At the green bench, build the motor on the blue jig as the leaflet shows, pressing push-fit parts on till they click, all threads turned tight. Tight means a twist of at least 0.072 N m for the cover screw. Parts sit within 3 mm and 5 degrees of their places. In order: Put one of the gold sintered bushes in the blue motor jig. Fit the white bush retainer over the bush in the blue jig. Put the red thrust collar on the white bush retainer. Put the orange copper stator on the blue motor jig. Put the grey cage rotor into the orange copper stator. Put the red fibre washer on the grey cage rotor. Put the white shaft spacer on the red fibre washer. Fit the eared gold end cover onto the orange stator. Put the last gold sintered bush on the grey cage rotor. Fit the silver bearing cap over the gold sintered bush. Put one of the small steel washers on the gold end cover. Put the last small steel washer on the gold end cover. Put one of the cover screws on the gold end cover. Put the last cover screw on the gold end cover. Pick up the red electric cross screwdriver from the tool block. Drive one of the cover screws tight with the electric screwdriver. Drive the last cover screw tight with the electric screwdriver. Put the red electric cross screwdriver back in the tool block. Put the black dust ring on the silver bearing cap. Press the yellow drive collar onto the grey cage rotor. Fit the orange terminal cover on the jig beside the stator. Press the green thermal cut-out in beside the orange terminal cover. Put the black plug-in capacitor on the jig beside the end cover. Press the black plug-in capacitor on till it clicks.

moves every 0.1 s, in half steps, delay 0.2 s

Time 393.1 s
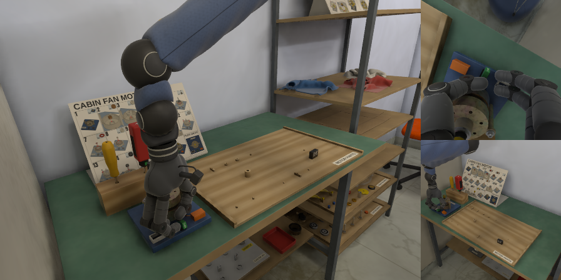C522 R473600369501600501449501414011t500483656i515516660m485517660e551458416

R501520492t500495508
R501522492t500494509
hold
hold
Rt500493510
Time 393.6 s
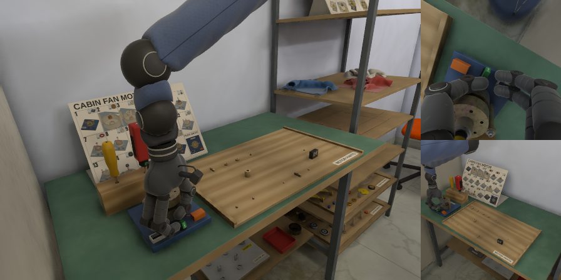C522 R473600369501600501449501414010t500484656i515516660m485517660e551458416

Rt500492510
Rt500491510
R507524488t500491510
R507528488t500491510
Rt500490510
hold
